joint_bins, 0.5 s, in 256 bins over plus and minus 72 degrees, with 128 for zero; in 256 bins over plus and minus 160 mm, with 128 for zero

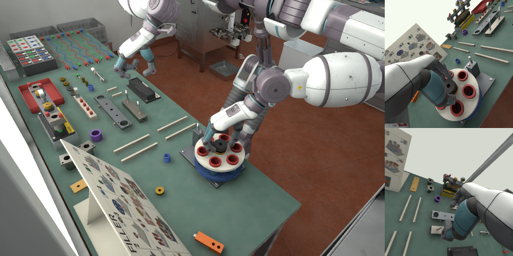R joints 118 30 -90 118 58 -101 104, 659 0 225, 0 0 -100, 94 -33 0, 26, tips 24 26 134, 25 90 136, 9 54 93. L joints 129 88 -117 129 68 -46 26, 559 360 115, -1 0 -100, -92 40 1, 47, tips 21 -24 154, 34 -92 155, 9 -92 155. Torso joints 472. Base. Camera 1019 753 710, -48 -57 -67, -78 62 3

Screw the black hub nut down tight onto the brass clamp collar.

127 128 128 128 128 128 128 56 128 128 128 128 128 128 128 128 128 124 115 128 139 91 84 224 102 128 128 128 128 128 128 128 128 128 130 128 128 128
